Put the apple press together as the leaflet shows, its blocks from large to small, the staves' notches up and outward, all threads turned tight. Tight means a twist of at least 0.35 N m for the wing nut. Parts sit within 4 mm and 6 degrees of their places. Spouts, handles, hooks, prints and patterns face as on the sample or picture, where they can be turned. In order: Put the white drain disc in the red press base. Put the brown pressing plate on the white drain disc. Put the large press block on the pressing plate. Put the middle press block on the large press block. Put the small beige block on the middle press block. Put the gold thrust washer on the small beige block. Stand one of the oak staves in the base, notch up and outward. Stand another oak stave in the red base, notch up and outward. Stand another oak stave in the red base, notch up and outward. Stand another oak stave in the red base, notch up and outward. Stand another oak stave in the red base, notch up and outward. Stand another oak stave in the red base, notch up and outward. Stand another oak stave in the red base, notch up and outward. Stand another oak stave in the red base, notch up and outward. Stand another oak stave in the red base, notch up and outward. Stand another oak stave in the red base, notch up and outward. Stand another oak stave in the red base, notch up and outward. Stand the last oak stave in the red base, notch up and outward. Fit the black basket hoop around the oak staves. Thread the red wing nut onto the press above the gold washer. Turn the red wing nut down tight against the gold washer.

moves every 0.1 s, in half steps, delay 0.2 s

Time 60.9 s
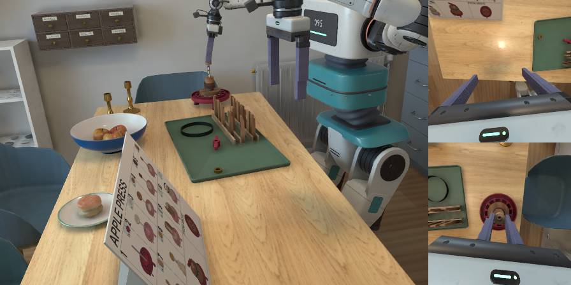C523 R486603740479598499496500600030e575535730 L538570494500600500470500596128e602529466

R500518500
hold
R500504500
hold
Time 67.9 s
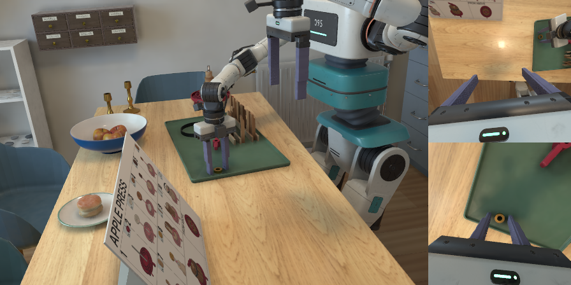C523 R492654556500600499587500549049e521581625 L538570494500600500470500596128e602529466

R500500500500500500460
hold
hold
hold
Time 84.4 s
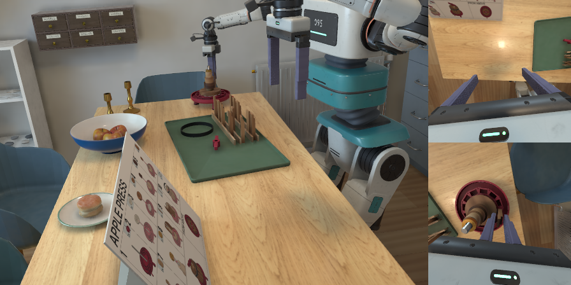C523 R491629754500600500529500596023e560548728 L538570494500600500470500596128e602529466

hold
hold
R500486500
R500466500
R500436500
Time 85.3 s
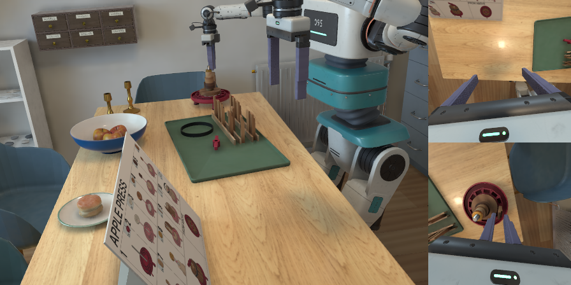C523 R491613753500600500530500595023e562546729 L538570494500600500470500596128e602529466

R502492386500554500503e519496507
R504522374498558499500
R502532373497558500500
R505538372497558500500
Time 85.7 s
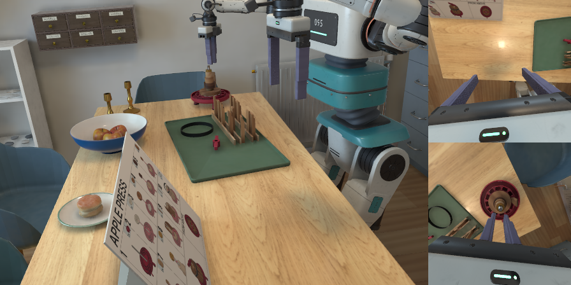C523 R491605733500600501560499580023e566543730 L538570494500600500470500596128e602529466

R505538372497558500500
R504540374498558499500
R503542378498558499500
R502544390497552500500
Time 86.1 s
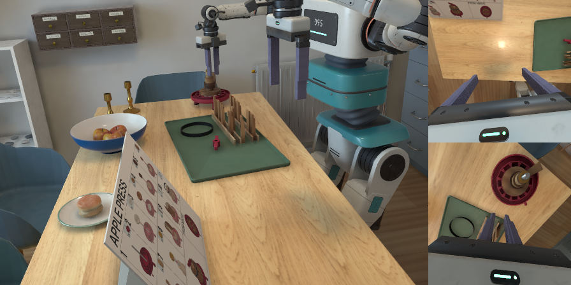C523 R492612706499600501588500548026e565544730 L538570494500600500470500596128e602529466

R503546408497544500500
R502540441498530499500
R500530470498516499500
R499516489
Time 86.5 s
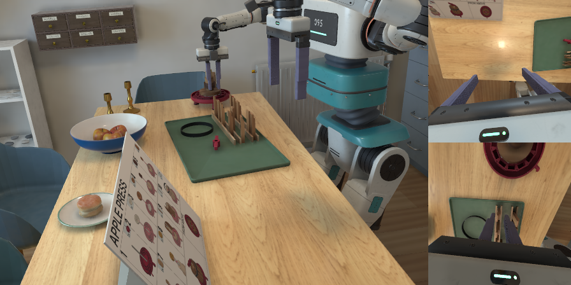C523 R493622684500600500599500514026e556550727 L538570494500600500471500596128e602529466

hold
R500500500
hold
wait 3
R500510500500498500500
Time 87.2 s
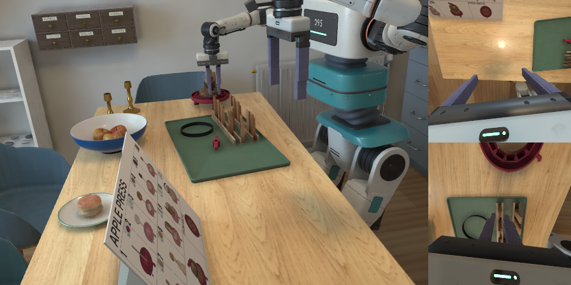C523 R493625682500600500600500510026e553552725 L538570494500600500471500596128e603529466

R502524501
R500540500500496500500
R500550500502494501500
R501544498502494501500
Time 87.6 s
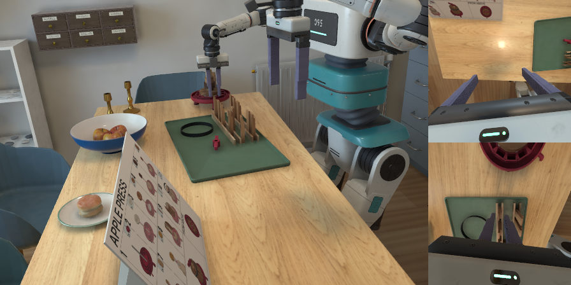C523 R493629682500600500599500511026e553552725 L538570494500600500470500596128e603529466

R501530498499496502500
R500516500
R502506501500498500500
hold
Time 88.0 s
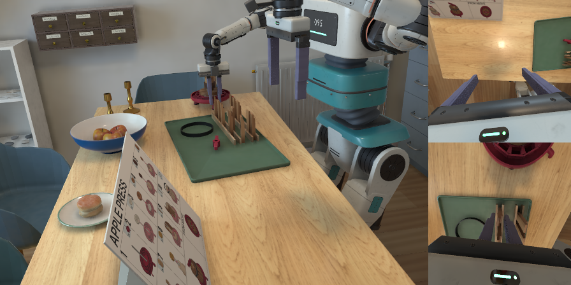C523 R493637681500600500599501515026e552554725 L538570494500600500470500596128e603529466

R500498500500500500474
hold
hold
hold
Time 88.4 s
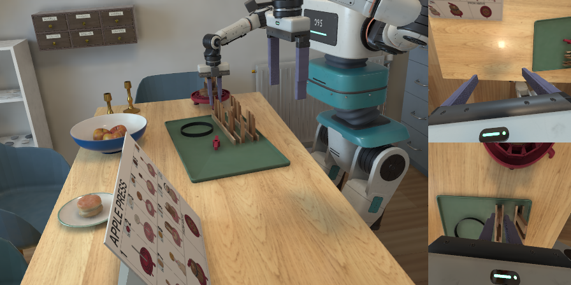C523 R493637682500600500599500515026e553554725 L538570494500600500470500596128e603529466

hold
hold
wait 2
R500486500
R500468500
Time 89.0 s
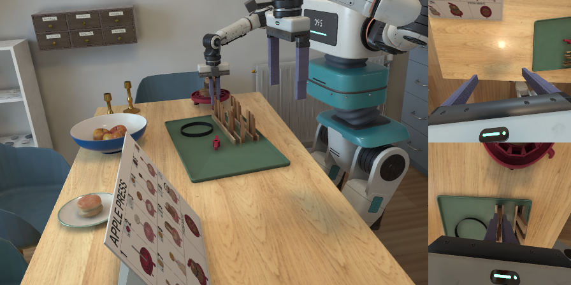C523 R493637682500600500599500515012e553554725 L538570494500600500471500596128e603529466

R499436502
R492412507500494500500
R471406531501478498500
R446416557501460498500
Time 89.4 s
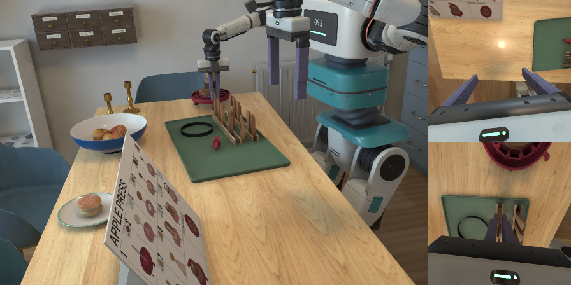C523 R493630682499600500599501515012e554552726 L538570494500600500470500596128e603529466

R436430577500444500500
R436444592500434500500
R445452604502428501500
R454458611503426502500
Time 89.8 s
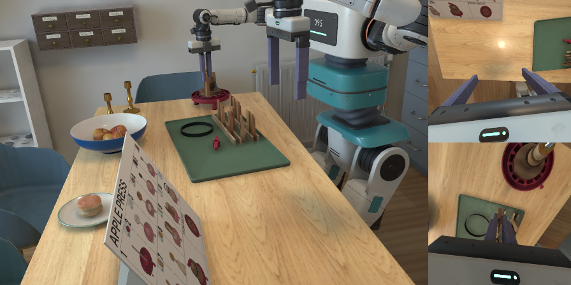C523 R483611693500600499591500541012e551552724 L538570494500600500471500596128e603529466

R470460618503422502500
R485460620502420501500
R503464624503422502500
R517470625503424502500
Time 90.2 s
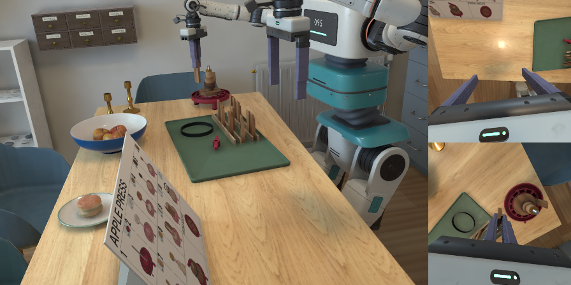C523 R474601716500600499555501583012e546552722 L538570494500600500471500596128e603529466

R534484623504426501500
R543506614504432501500
R536550584504452501500
R525592547503472500500
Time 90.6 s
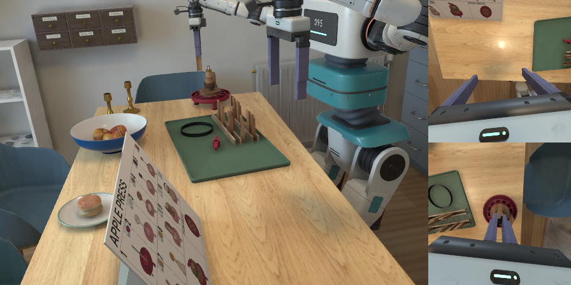C523 R477595742500600499502501600012e546550722 L538570494500600500471500596128e603529466

R510608520
R502598507500496500500
R500572500
R500544500
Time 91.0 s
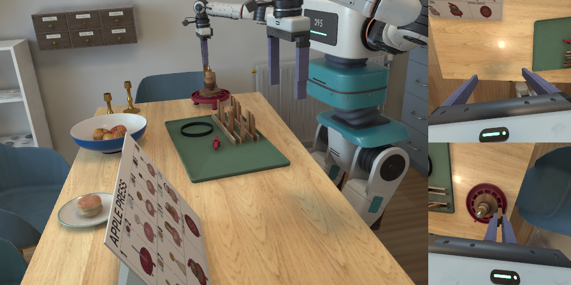C523 R483611754500600500477500597012e552551725 L538570494500600500470500596128e603529466

R500520500
hold
hold
hold
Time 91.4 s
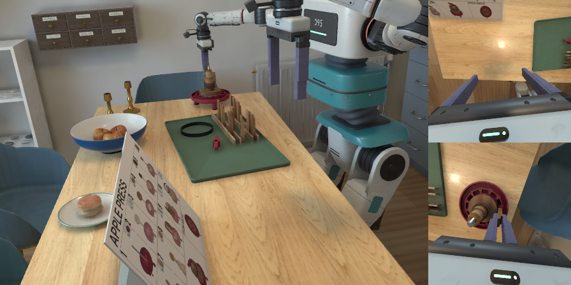C523 R483623755500600500477500597012e552552725 L538570494500600500470500596128e603529466

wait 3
R500506500
R500512500
R500518500
R500520500
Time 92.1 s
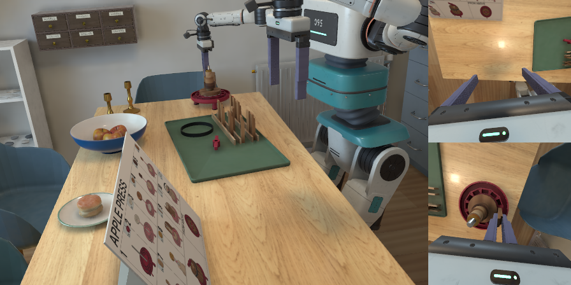C523 R483623755500600500477500597012e552552725 L538570494500600500471500596128e603529466

R498520499
R498516499
R498510499
hold
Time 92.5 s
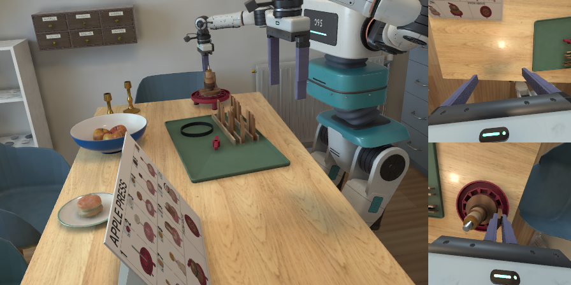C523 R483627755500600500477500597012e552553725 L538570494500600500471500596128e603529466

hold
R500502500500500500511
hold
hold
hold
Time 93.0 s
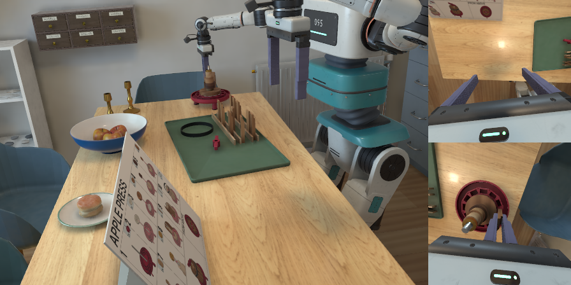C523 R483628755500600501477499597012e552553725 L538570494500600500471500596128e603529466

R500500500
hold
hold
hold
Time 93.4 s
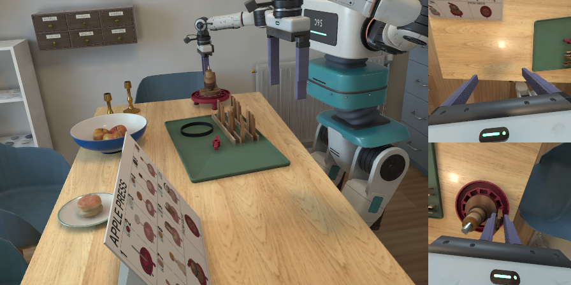C523 R483628755500600501477500597023e552554725 L538570494500600500470500596128e603529466

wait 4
R500484500
R500464500
R500432500
R501406496500502500500
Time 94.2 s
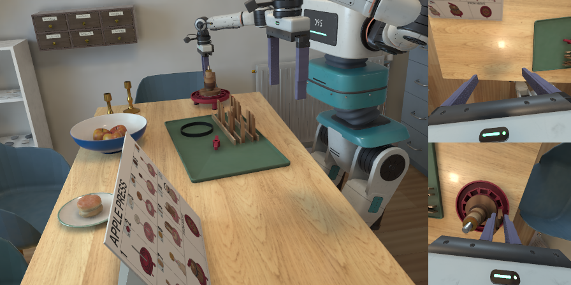C523 R483627754500600500477500597023e552553725 L538570494500600500470500596128e603529466

R504396478500512500500
R508404453500526500500
R514444417500544500500
R518490385498560499503
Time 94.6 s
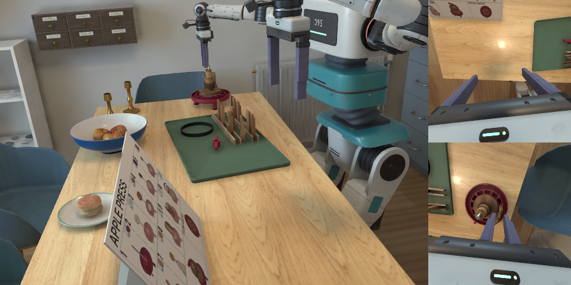C523 R483609752500600500480500598023e553550725 L538570494500600500470500596128e602529466

R523522372498568499500
R522534370497568500500e525492510
R522538370496568499500e511500506
R522538370496568499500e497504500
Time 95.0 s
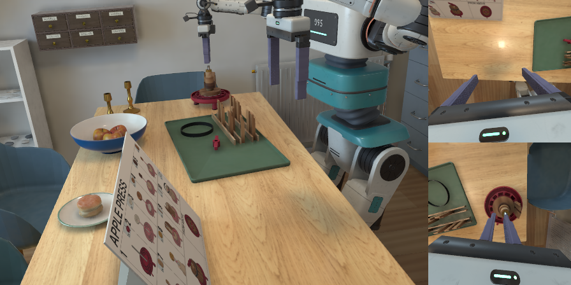C523 R486602734500600501514499599023e561545729 L538570494500600500471500596128e602529466

R522540370497568500500e487506497
R522542370497568500500
R519540371497568500500
R521540375498566499500
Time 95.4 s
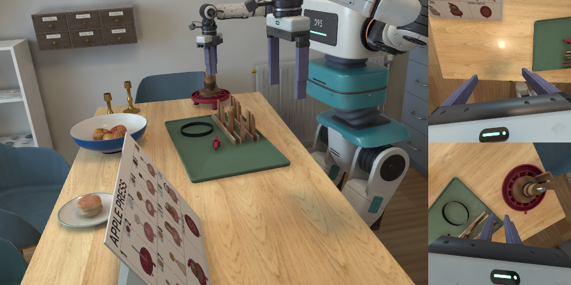C523 R491610707500600501561499579026e562546729 L538570494500600500471500596128e602529466

R519540383498562499500
R517540399497554500500
R513532431497538500500e466518482
R507524462498522499500e480506490
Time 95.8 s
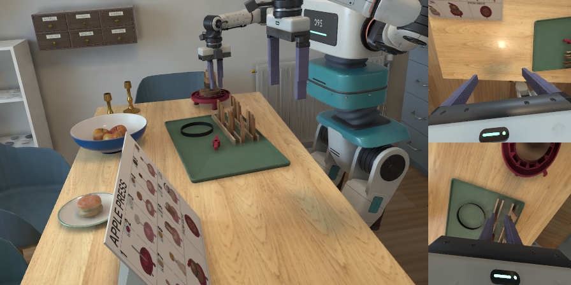C523 R495619676500600501593500536026e552552725 L538570494500600500470500596128e602529466

R502512484498510499500e492500497
Re498502499
R500500500
hold
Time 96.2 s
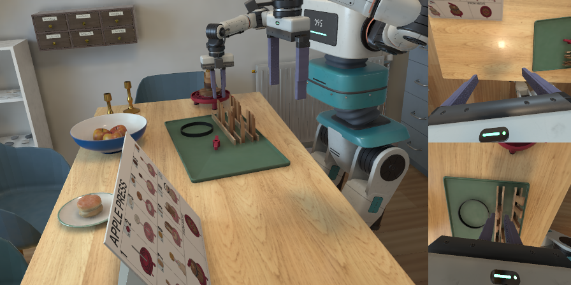C523 R497625666500600501598500518026e547554722 L538570494500600500471500596128e602529466

hold
hold
hold
R500512500
R500524500
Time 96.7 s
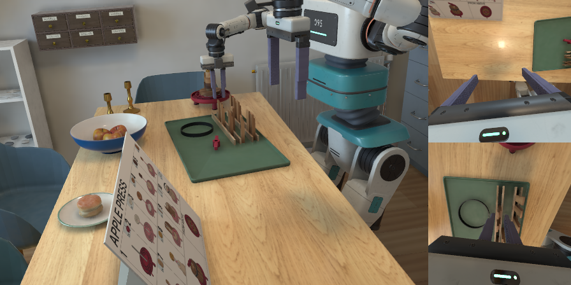C523 R497625666500600500599500517026e547555722 L538570494500600500470500596128e602529466

R498540499
R498552499
R498546499
R498530499
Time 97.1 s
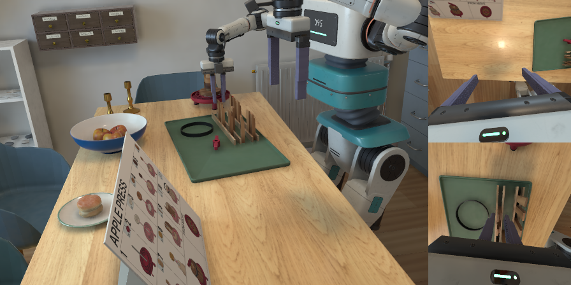C523 R497631666500600500599500517026e547556722 L538570494500600500470500596128e602529466

R500514500
hold
hold
R500500500499500502474
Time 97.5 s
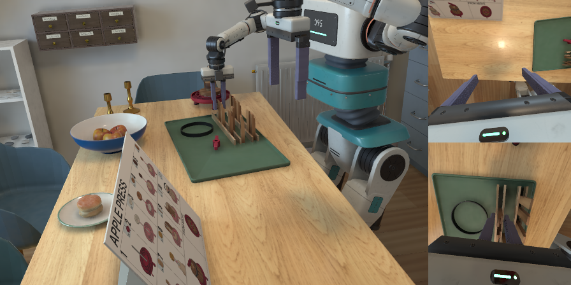C523 R497637666500600500599500517026e546558721 L538570494500600500471500596128e602529466

hold
hold
hold
hold
hold
